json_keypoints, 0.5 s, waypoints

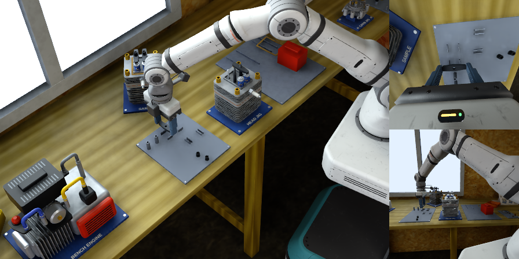R 602 368 46, 0 0 -100, -98 20 0, 59. Base. Camera -150 1203 1247, 41 -53 -74, -83 -56 -6
{"arm": {"points": [601.5, 368.8, 166.1, 640.3, 360.5, 46.2, 562.9, 376.3, 46.0]}, "base": [0.0, 0.0, 0.000]}

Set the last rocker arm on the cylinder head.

{"arm": {"points": [527.9, 256.4, 296.8, 563.8, 248.6, 176.9, 492.1, 263.3, 176.8]}, "base": [-0.1, 0.0, 0.000]}
